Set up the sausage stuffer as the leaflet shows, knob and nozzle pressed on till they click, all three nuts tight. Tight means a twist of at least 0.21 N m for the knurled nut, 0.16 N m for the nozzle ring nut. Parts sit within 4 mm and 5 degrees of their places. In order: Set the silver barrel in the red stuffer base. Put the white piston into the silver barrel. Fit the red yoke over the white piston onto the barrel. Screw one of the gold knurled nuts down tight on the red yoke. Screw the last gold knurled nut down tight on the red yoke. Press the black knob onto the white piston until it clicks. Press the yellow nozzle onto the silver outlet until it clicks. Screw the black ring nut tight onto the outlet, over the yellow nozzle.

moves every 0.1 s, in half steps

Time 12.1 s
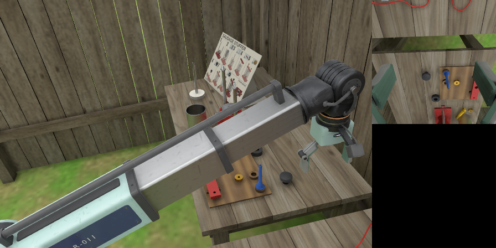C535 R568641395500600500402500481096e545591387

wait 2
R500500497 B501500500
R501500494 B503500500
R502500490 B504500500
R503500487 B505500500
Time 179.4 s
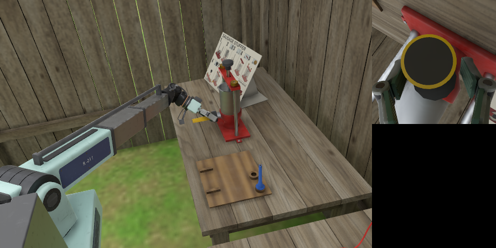C535 R503717564579555472484561577068e450678555

R501492494384502478500
R501492494384502478500
R500492497384502478500
R499492498393502479460
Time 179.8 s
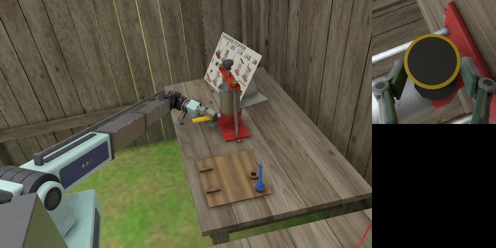C535 R504715563583520448494596528068e449694569

R498494501432502486460
R498498501481500495460
R498500501535500505460
R500504500574500512490
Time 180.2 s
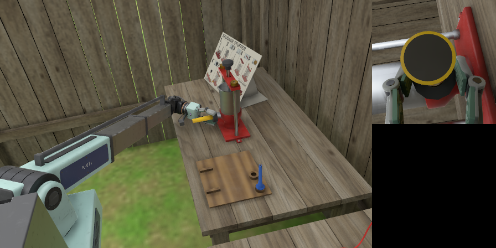C535 R504715563584512446496598517052e448702572

R500506503599500518490
R500506503609500520490
R498506504613500522500
R499506506614500521500
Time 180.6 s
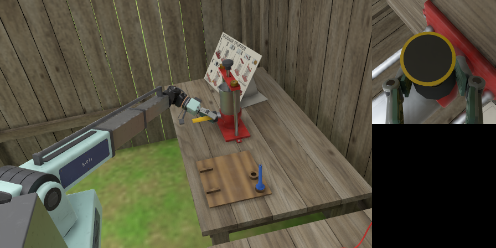C535 R503716564580547464487574566052e449685563

R498504507616502522500
R499504508616502522500
R498502510616502522500
R498500510616502522500
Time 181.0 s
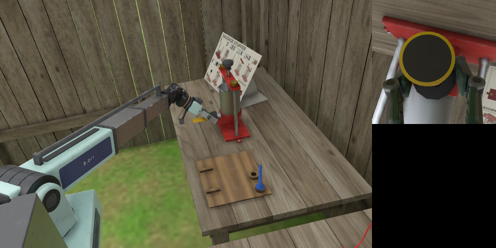C535 R503717565573568500481521596052e452674545

R498500510616502522500
R498498510616502522500
R498496510616502522500
R498494510609502520500
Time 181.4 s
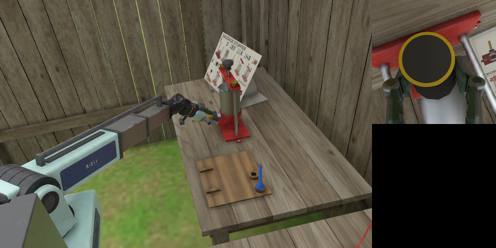C535 R503717566566563541482460590052e455674524

R498496507579500516500
R498496504547500511500
hold
hold
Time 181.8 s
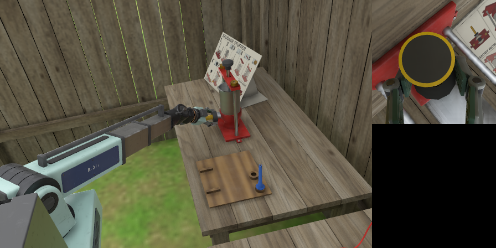C535 R503717567562553558485436575052e456679513

hold
hold
R498498501487502497516
R498500501472502494500
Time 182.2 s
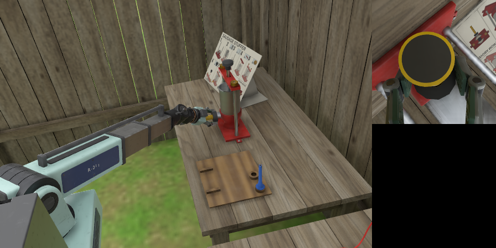C535 R503717567562554557485437576052e456679513

R499500498443502490500
R500502497418500484500
R501504492398500482500
R501504492388500479500
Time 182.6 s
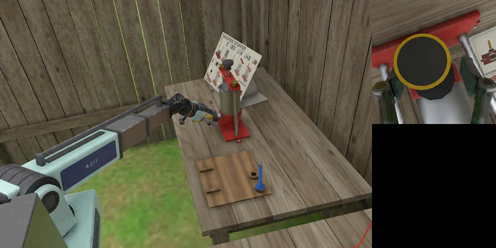C535 R503717566568566532481474595068e454674524

R500500490386500479500
R500498490386502479500
R500496490384502478500
R501496492384502478500
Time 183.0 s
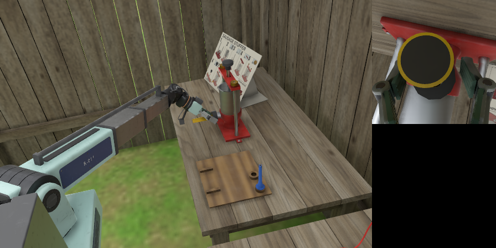C535 R503717565576565491482534592068e452674545

R501494492383502479500
R501494492383502479500
R499492493384502478500
R501492494384502478500
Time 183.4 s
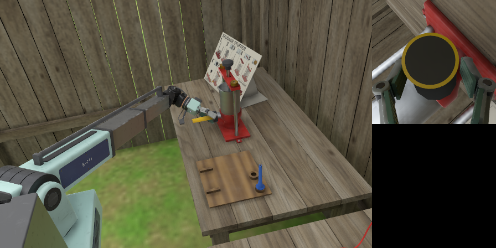C535 R504716563582539458489583555068e449685563

R499492496386502476500
R499492498393502479460
R497494500432502486460
R498498501479502496460
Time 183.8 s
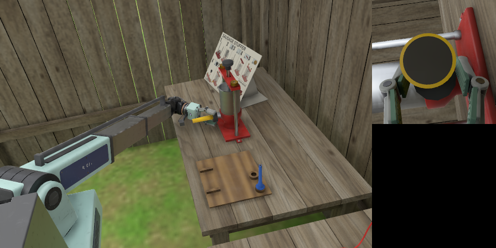C535 R504715563584506446498600508052e448703571

R500500500533500506460
R501504502574500515490
R500506503599500518490
R498506504610500522490
